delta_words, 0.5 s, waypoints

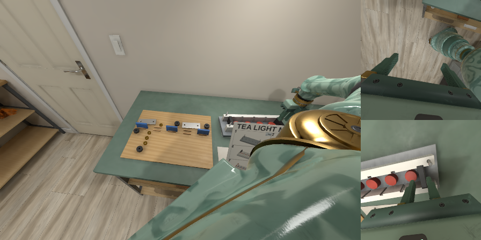R 582 505 454, -1 100 0, 100 1 -2, 29. L -417 269 -9, 0 100 0, 99 0 -13, 110. Base. Head -37 49. Camera 1466, 0 75 66, 100 0 0

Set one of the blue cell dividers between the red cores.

R left 112 up 49 near 3 ccw 16 open 1 L left 1 tipaway 0 B500500500 E500500
